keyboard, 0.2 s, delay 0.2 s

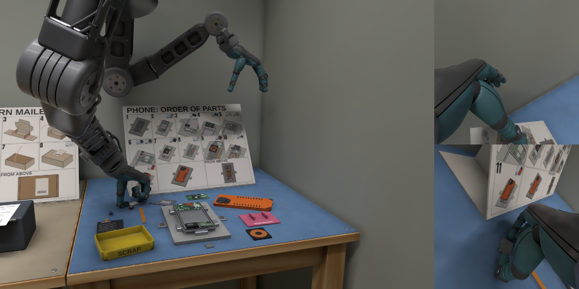R -235 372 929, 1 100 2, 67 -2 74, 19, tips 17 23 106, 17 69 108, 7 44 65, -10 42 58. L 99 39 1106, 0 100 0, -95 0 -30, 96, tips 15 12 123, 21 -106 124, 4 -106 125, -13 -107 122. Base. Camera 368, 0 20 98, 100 -1 0

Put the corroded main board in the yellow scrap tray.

R> d1 r13 s1 thumb -1 3 -1 index 1 -4 -1 middle 0 -1 2 ring 0 -1 2
